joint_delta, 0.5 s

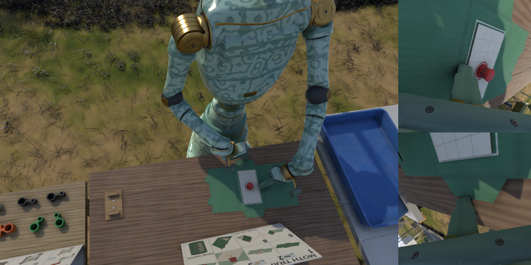R joints 1 16 -30 95 69 -74 -129, 319 -43 815, 9 64 -76, -14 -75 -65, 0. L joints 41 6 -58 46 97 -60 -159, 470 -21 816, 1 -66 -75, -14 -75 65, 0. Torso joints 449. Base. Camera 723 -454 1972, -44 19 -88, 30 95 5

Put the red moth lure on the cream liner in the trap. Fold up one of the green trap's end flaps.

R515505501515507482525500 L500491499481495506489500 B500500500
